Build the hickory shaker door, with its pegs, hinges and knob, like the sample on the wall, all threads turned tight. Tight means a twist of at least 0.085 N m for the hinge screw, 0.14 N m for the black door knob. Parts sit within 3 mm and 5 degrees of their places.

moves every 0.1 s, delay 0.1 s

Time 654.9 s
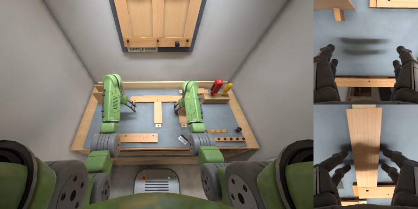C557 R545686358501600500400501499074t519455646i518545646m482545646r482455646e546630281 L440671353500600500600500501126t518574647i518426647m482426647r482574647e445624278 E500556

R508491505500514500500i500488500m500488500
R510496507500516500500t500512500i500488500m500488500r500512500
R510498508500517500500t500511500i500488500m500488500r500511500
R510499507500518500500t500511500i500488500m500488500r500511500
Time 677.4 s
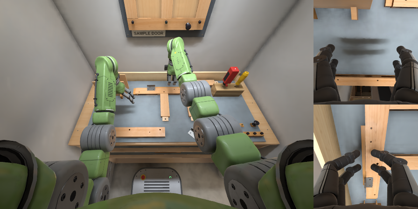C557 R522648395500600500503500400022t518481647i518519646m482519647r482481647e536589319 L441646354500600500600500501126t518574647i518426647m482426647r482574647e448605279 E500556

B499465500
B500477500
hold
hold
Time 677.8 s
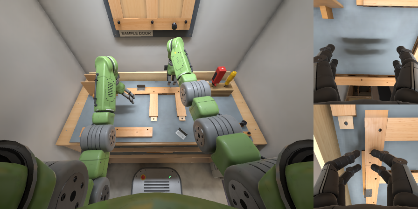C557 R521648395500600500503500400022t518481647i518519646m482519647r482481647e532589319 L441646354499600500600501501126t518574647i518426647m482426647r482574647e444605279 E500556

hold
hold
hold
hold
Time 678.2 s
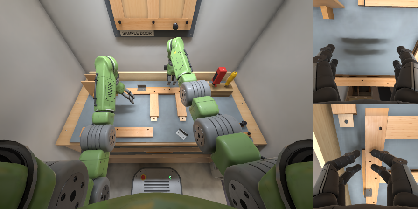C557 R522648395501600500503500400022t518481647i518519646m482519647r482481647e535589319 L442646354500600500600500501126t518574647i518426647m482426647r482574647e447605279 E500556

hold
hold
hold
hold
